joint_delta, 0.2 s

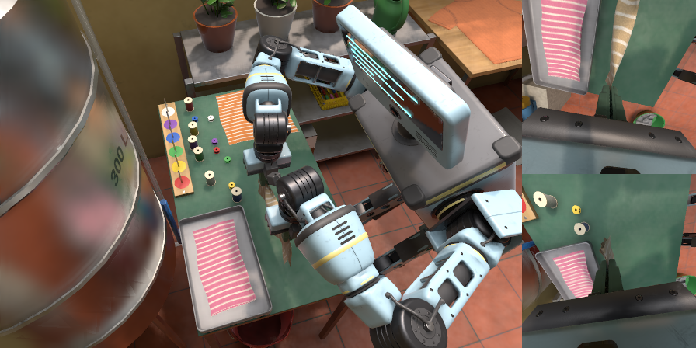R joints 140 22 -86 98 -76 97 -13, 490 -57 164, 4 0 -100, -100 -1 -4, 2. L joints 139 32 -82 104 104 -102 -15, 484 120 183, 5 0 -100, -100 -1 -5, 2. Torso joints 298. Base. Camera 647 459 983, -15 -54 -82, -96 27 0

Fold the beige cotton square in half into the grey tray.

R501493498490496502496500 L498501500492497499490498 B500500500
